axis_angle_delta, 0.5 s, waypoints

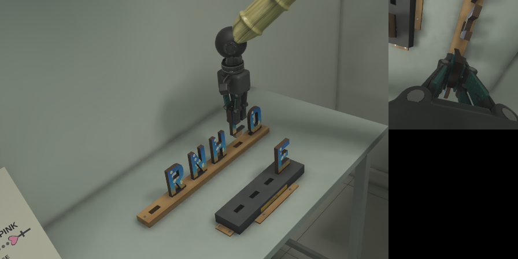R 771 -260 994, 1 0 -100, 87 -49 1, 11. Camera 532 886 1704, 26 -80 -54, -96 -24 -12

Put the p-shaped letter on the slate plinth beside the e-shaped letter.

position: -10.1 16.8 0.6; rotation: -0.53 0.81 0.24 0.2; gripper: 0.0
